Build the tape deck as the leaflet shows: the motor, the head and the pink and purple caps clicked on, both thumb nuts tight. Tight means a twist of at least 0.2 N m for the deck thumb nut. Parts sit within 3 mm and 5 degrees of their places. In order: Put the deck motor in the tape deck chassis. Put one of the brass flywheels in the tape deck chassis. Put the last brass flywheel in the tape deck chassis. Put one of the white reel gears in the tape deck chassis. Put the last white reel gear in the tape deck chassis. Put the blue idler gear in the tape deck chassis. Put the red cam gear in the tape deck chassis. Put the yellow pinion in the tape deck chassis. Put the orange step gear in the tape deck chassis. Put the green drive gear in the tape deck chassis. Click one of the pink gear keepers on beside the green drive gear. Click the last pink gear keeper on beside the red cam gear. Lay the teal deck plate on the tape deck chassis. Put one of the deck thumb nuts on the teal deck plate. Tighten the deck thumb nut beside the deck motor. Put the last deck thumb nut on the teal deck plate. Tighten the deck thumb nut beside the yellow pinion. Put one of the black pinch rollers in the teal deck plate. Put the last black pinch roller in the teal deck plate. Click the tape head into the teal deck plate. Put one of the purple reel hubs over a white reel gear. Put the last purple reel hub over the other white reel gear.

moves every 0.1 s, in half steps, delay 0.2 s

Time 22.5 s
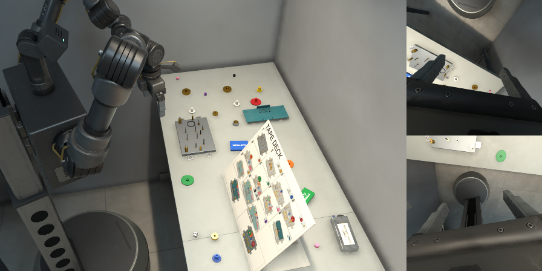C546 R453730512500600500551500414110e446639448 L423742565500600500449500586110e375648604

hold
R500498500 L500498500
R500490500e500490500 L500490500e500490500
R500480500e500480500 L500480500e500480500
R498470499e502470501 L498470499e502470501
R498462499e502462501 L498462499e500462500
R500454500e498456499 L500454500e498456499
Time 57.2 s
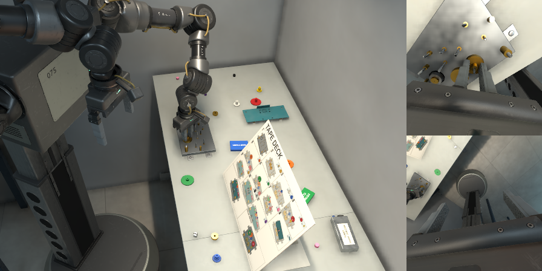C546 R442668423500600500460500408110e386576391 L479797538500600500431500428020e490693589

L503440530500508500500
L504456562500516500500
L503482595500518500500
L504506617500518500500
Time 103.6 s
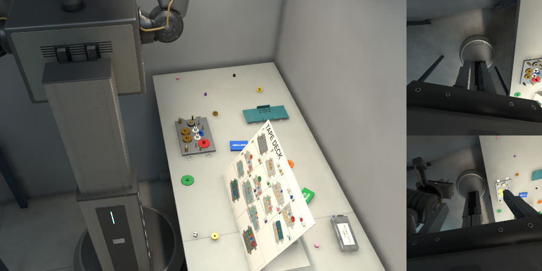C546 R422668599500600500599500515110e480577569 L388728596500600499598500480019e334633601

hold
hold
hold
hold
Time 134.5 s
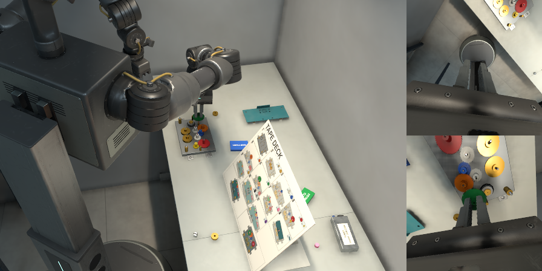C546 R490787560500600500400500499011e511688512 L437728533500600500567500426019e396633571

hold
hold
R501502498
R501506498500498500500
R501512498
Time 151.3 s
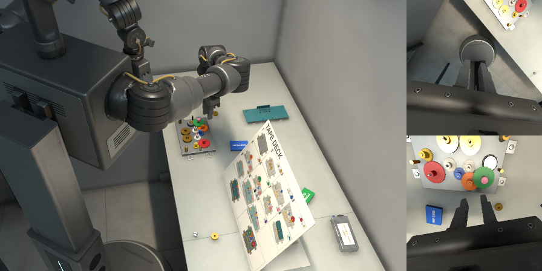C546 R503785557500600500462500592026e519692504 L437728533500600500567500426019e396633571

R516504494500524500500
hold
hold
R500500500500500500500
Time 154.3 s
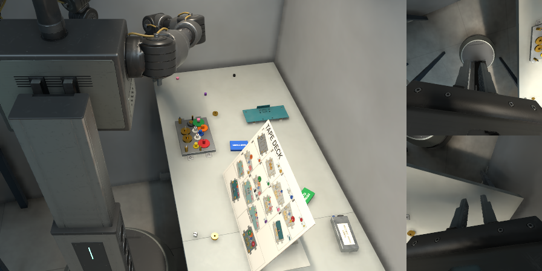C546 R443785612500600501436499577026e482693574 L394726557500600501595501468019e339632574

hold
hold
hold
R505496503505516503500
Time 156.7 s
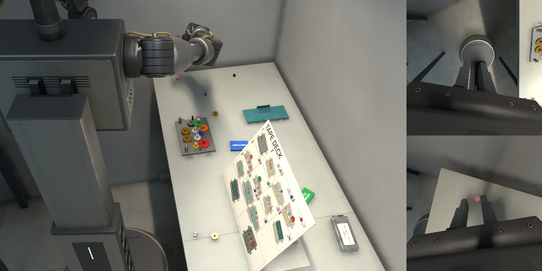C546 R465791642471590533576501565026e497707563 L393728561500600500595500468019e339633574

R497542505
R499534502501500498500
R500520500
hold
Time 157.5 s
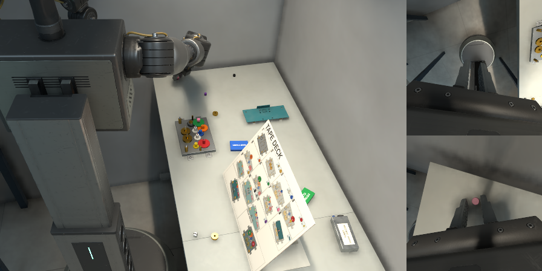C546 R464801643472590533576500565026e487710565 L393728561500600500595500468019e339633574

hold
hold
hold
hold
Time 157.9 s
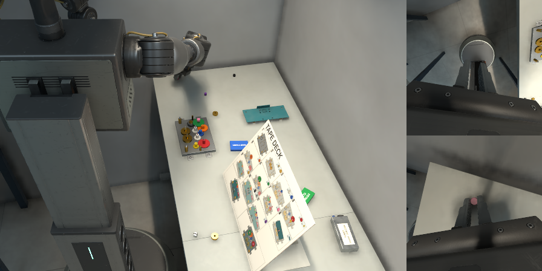C546 R464802643472590533576500565013e487710565 L393728561500600500595500468019e339633574

hold
hold
R499500502
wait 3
R500500500500500500519
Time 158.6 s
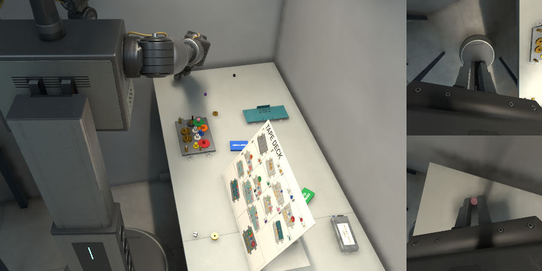C546 R464802643472590533576500565013e486710565 L393728561500600500595500468019e339633574

hold
hold
hold
hold
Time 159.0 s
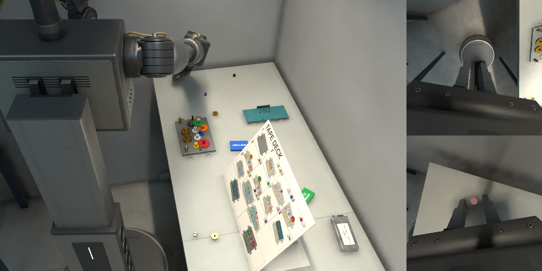C546 R464802643472590533576500565032e486710565 L393728561500600500595500468019e339633574

hold
R498486499500500500494
R500460500
R502446501
R503450499
R499468497
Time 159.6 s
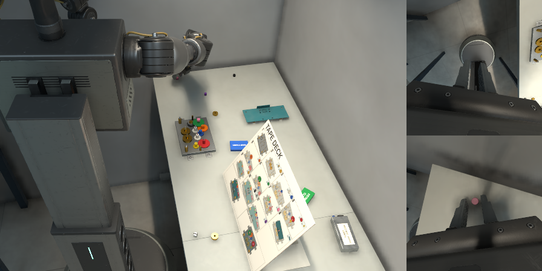C546 R464798643472590533576500565026e490709564 L393728561500600500595500468019e339633574

hold
hold
hold
hold
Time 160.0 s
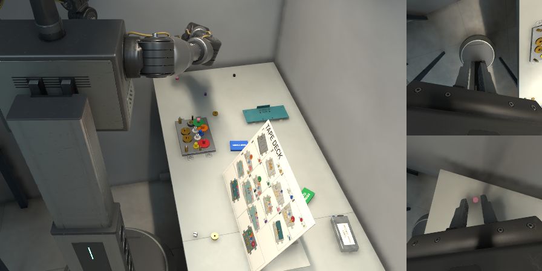C546 R464791643472590533576500565026e496707563 L393728561500600500595500468019e339633574

R499500502
R500502504
hold
hold
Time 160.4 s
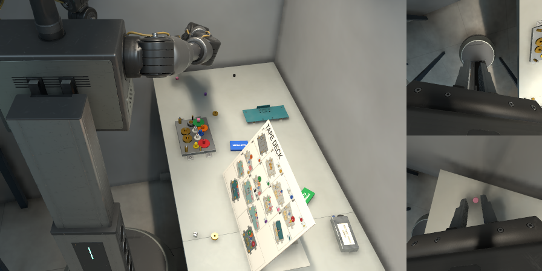C546 R464791643472590533576500565026e495707564 L393728561500600500595500468019e339633574

hold
R500500500
hold
R500502500
R500518500
R498534499
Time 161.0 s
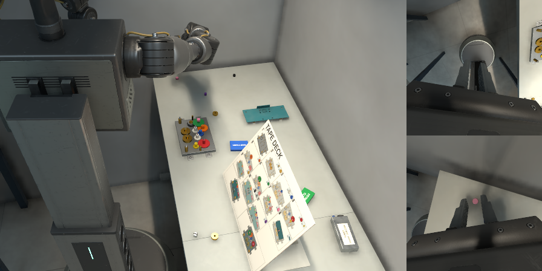C546 R464791644472590533576500565026e494707564 L393728561500600500595500468019e339633574

R496542498
R496542500
R497532501
R500518500
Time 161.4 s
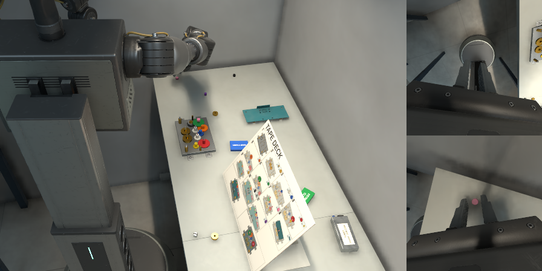C546 R464797644471590533576500565026e490708565 L393728561500600500595500468019e339633574

R502506501
R500502500
hold
R500500500500500500474
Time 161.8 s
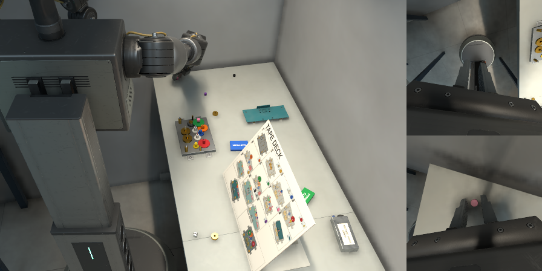C546 R464802644472590533576500565026e484709566 L393728561500600500595500468019e339633574

hold
hold
hold
hold
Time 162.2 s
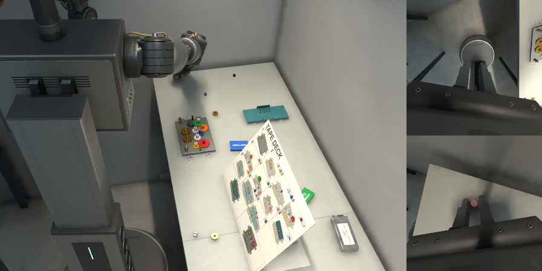C546 R464802644471590533576500565014e483709566 L393728561500600500595500468019e339633574

hold
R500474500
R501448494500498500500
R510436465500492500500
R519438432498486499500
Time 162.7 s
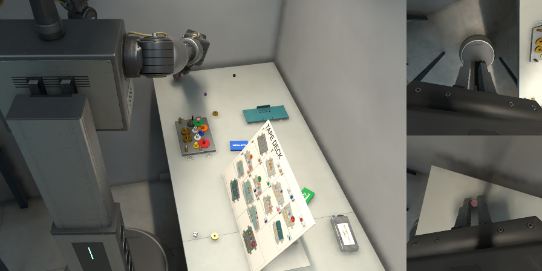C546 R464799644472590533576500565014e486709566 L393728561500600500595500468019e339633574

R530460401498480499500
R534482383498476499500
R534498374498474499500
R533500376497474501500
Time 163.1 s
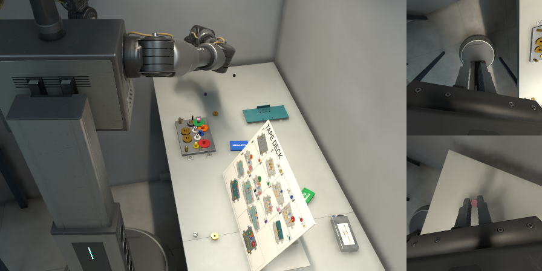C546 R468788628470591530569499573014e508709555 L393728561500600500595500468019e339633574

R533502376496474500500
R535502372496474500500
R536502375497474501500
R536502375499474502500
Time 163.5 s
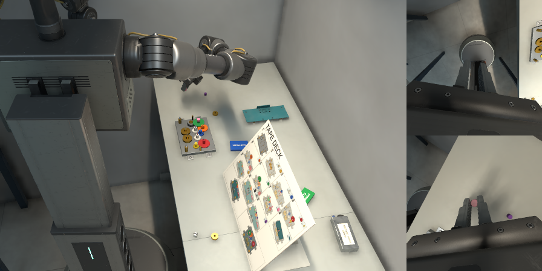C546 R476788600466591522553499585014e530707534 L393728561500600500595500468019e339633574

R533500376499474502500
R533500376499474502500
R535500377499474502500
R535500377499474502500
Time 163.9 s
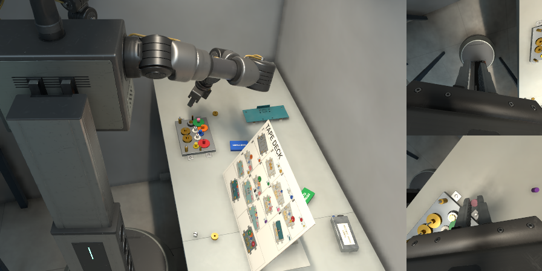C546 R483788574462591515536500593014e542701517 L393728561500600500595500468019e339633574

R535498377499474502500
R533498380501476503500
R531498389500478504500
R527498407500480504500
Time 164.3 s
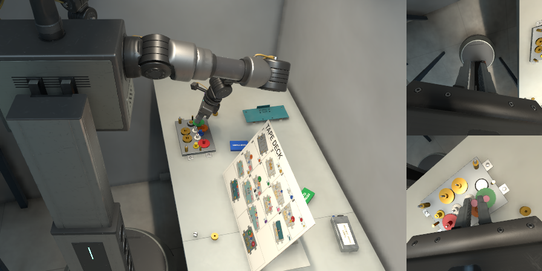C546 R490788551459591508520500598014e549692506 L393728561500600500595500468019e339633574

R519500434501486503500
R510500460500492500500
R504500482
hold
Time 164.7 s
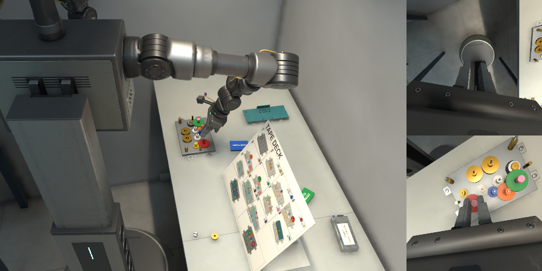C546 R495787533456590504508500600014e553681497 L393728561500600500595500468019e339633574

hold
hold
R500502500
R500506500
R498512499
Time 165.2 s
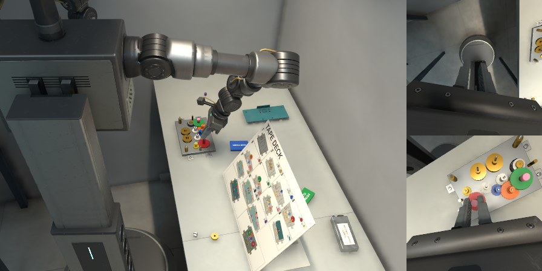C546 R495788532456590503507500600014e553680497 L393728561500600500595500468019e339633574

R498516499
R500516500
R500512500
R499508502
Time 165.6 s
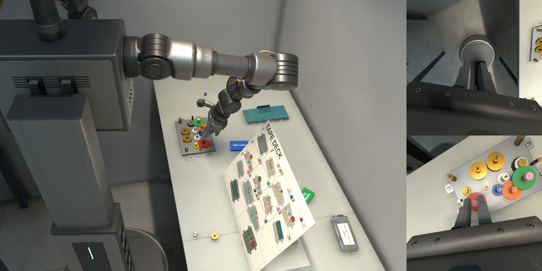C546 R495790532456590503507500600014e553682497 L393728561500600500595500468019e339633574

hold
R500502500
hold
hold
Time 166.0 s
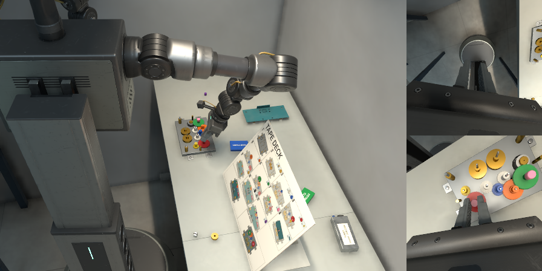C546 R495792532456590503507500600014e553684497 L393728561500600500595500468019e339633574

hold
R500502500
R498504499
hold
R498504499500500500510
R498502499499500502508
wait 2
R500500500501500498500
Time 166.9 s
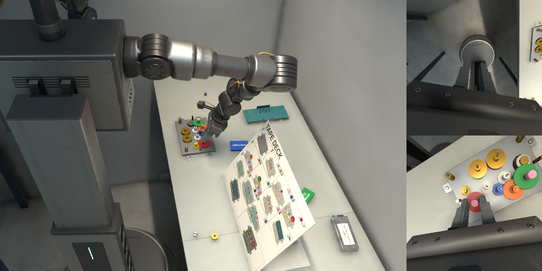C546 R495792532456590503507500600024e553684497 L393728561500600500595500468019e339633574

R500500500500500487500
R498502499499500475500
R497502501497500470500
R500502500497500470500e491522524
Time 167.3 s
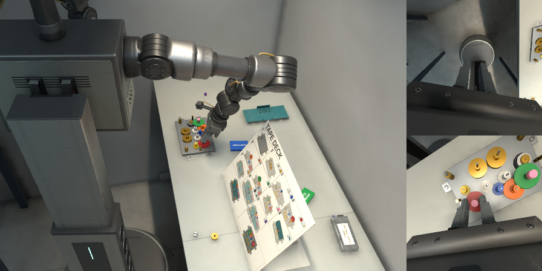C546 R495793532464593503507500600022e552685498 L393728561500600500595500468019e339633574

R500502500498500468500
R500502500498500468500
R503502499498500468500
R507502499499500471500
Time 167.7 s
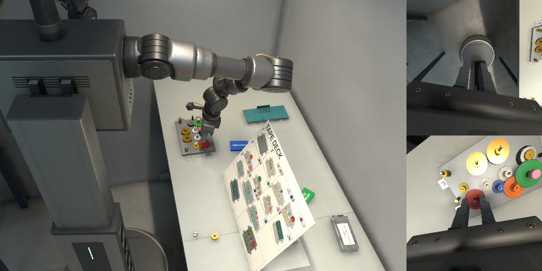C546 R495793532486599501507500600022e550691503 L393728561500600500595500468019e339633574

R504502500498498481500
R502500501
hold
hold
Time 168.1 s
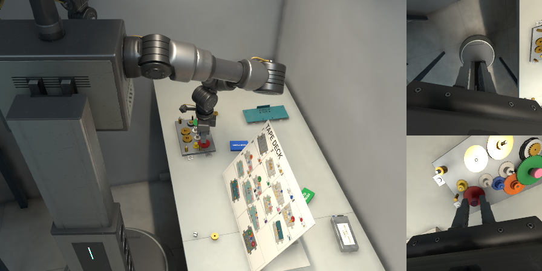C546 R496793532499600500507500600022e547697508 L393728561500600500595500468019e339633574

hold
R498500499500500500478
hold
hold
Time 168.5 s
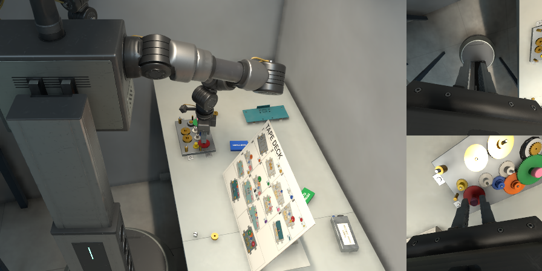C546 R496793532499600500507500600022e547697508 L393728561500600500595500468019e339633574

hold
hold
hold
hold
hold
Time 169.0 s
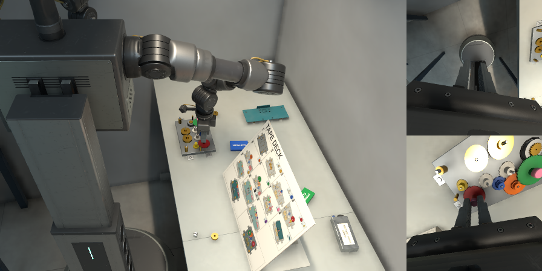C546 R496793532499600500507500600014e546697508 L393728561500600500595500468019e339633574

R500506500
R500510500
R500516500
R500520500 L502500501
R500522500
R500524500
